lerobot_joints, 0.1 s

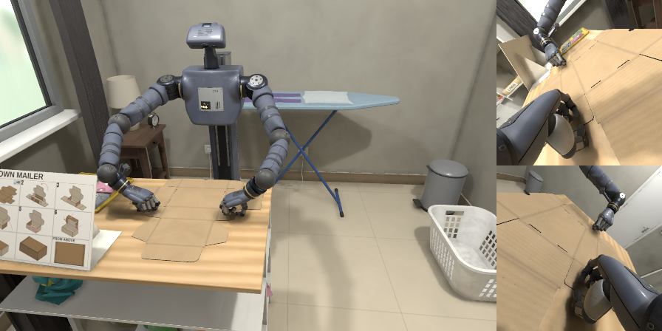R joints 71 29 -88 47 129 -65 -89, 624 -164 -3, 1 13 -99, 0 99 13, 8, tips 18 30 106, 18 62 108, 6 43 74, -10 40 66, -21 39 60. L joints 55 24 -42 47 91 -82 -83, 622 176 -2, 0 -14 -99, -1 99 -14, 8, tips 17 -30 107, 18 -63 108, 6 -44 75, -10 -40 66, -21 -39 59. Torso joints 620. Base. Camera 1597 385 745, -87 -13 -47, -12 99 -3
{"right_j1.pos": 71.1, "right_j2.pos": 29.3, "right_j3.pos": -87.8, "right_j4.pos": 47.3, "right_j5.pos": 129.2, "right_j6.pos": -65.1, "right_j7.pos": -88.7, "right_grip.pos": 8, "right_thumb_x.pos": 17.8, "right_thumb_y.pos": 30.3, "right_thumb_z.pos": 106.1, "right_index_x.pos": 18.2, "right_index_y.pos": 62.3, "right_index_z.pos": 107.5, "right_middle_x.pos": 6.4, "right_middle_y.pos": 43.4, "right_middle_z.pos": 74.0, "right_ring_x.pos": -10.0, "right_ring_y.pos": 40.2, "right_ring_z.pos": 66.2, "right_little_x.pos": -21.4, "right_little_y.pos": 39.0, "right_little_z.pos": 59.6, "left_j1.pos": 54.9, "left_j2.pos": 23.9, "left_j3.pos": -42.1, "left_j4.pos": 47.4, "left_j5.pos": 90.7, "left_j6.pos": -81.6, "left_j7.pos": -83.5, "left_grip.pos": 9, "left_thumb_x.pos": 17.3, "left_thumb_y.pos": -29.8, "left_thumb_z.pos": 106.6, "left_index_x.pos": 17.7, "left_index_y.pos": -62.5, "left_index_z.pos": 107.9, "left_middle_x.pos": 6.2, "left_middle_y.pos": -43.8, "left_middle_z.pos": 74.6, "left_ring_x.pos": -9.8, "left_ring_y.pos": -40.0, "left_ring_z.pos": 66.1, "left_little_x.pos": -21.5, "left_little_y.pos": -39.0, "left_little_z.pos": 59.5, "t1.pos": 620.5, "forward.pos": 0.0, "left.pos": 0.0, "turn_left.pos": 0.0}

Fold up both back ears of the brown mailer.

{"right_j1.pos": 71.4, "right_j2.pos": 29.4, "right_j3.pos": -87.6, "right_j4.pos": 48.6, "right_j5.pos": 129.1, "right_j6.pos": -65.0, "right_j7.pos": -87.7, "right_grip.pos": 8, "right_thumb_x.pos": 17.7, "right_thumb_y.pos": 30.6, "right_thumb_z.pos": 107.2, "right_index_x.pos": 18.0, "right_index_y.pos": 63.0, "right_index_z.pos": 108.6, "right_middle_x.pos": 6.3, "right_middle_y.pos": 43.7, "right_middle_z.pos": 74.7, "right_ring_x.pos": -10.0, "right_ring_y.pos": 40.5, "right_ring_z.pos": 65.9, "right_little_x.pos": -21.1, "right_little_y.pos": 38.9, "right_little_z.pos": 59.9, "left_j1.pos": 55.0, "left_j2.pos": 23.9, "left_j3.pos": -42.0, "left_j4.pos": 48.5, "left_j5.pos": 90.8, "left_j6.pos": -81.9, "left_j7.pos": -82.4, "left_grip.pos": 8, "left_thumb_x.pos": 17.3, "left_thumb_y.pos": -30.5, "left_thumb_z.pos": 106.7, "left_index_x.pos": 17.2, "left_index_y.pos": -62.6, "left_index_z.pos": 108.0, "left_middle_x.pos": 6.1, "left_middle_y.pos": -43.9, "left_middle_z.pos": 74.4, "left_ring_x.pos": -9.9, "left_ring_y.pos": -40.1, "left_ring_z.pos": 65.8, "left_little_x.pos": -20.9, "left_little_y.pos": -39.1, "left_little_z.pos": 59.8, "t1.pos": 619.6, "forward.pos": 0.0, "left.pos": 0.0, "turn_left.pos": 0.0}
